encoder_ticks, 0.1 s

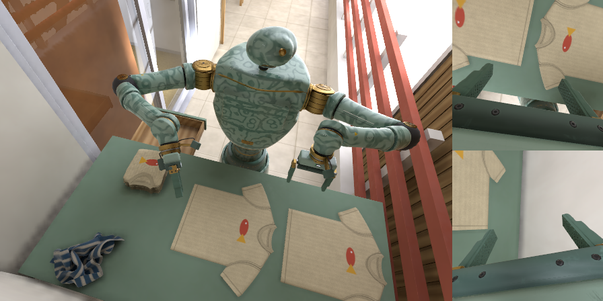R joints 106 57 -87 118 77 -56 -31, 585 -161 1105, 72 44 -54, 48 25 84, 110. L joints 119 60 -87 128 135 -116 107, 424 241 1082, 25 0 -97, -1 -100 0, 110. Torso joints 286. Base. Camera 878 32 1811, -57 -10 -82, -25 97 5
3249,2701,1058,3391,2926,1415,1690,110,3401,2730,1060,3508,3581,733,3263,110,286,0,0,2048

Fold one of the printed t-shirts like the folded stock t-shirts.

3249,2660,1053,3371,3091,1239,1833,110,3399,2730,1060,3507,3579,734,3262,110,287,0,0,2048
